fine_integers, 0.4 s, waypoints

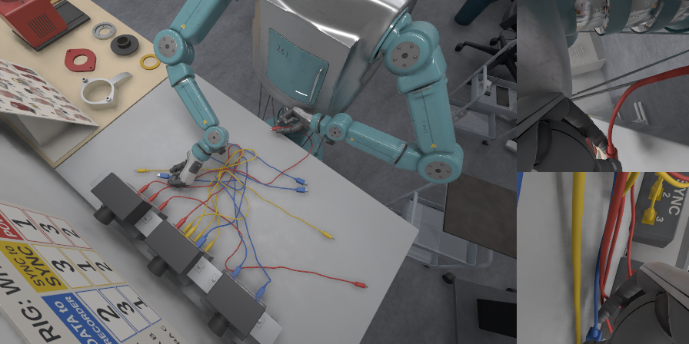R 593 -142 11, 45 -70 -56, 84 55 -1, 13, tips 14 26 124, 15 66 125, 7 43 74. L 220 31 43, 66 -52 -55, 62 78 0, 1, tips 15 -36 124, 17 -59 125, 6 -45 63. Base. Camera 658 249 809, -31 -20 -93, -62 78 4
59300,-14153,1128,10500,19546,-5720,1293,1362,2646,12428,1540,6559,12515,659,4318,7409,22034,3126,4309,7215,20494,-3853,86,1537,-3642,12395,1656,-5926,12489,608,-4529,6267,0,0,0

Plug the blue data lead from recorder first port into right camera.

60214,-15591,1058,10531,19538,-5709,1198,1766,2750,12427,1438,6576,12613,654,4332,7401,22063,3110,4303,7217,20501,-3850,0,1642,-4472,12125,1723,-5081,12215,607,-4533,6288,3,12,0
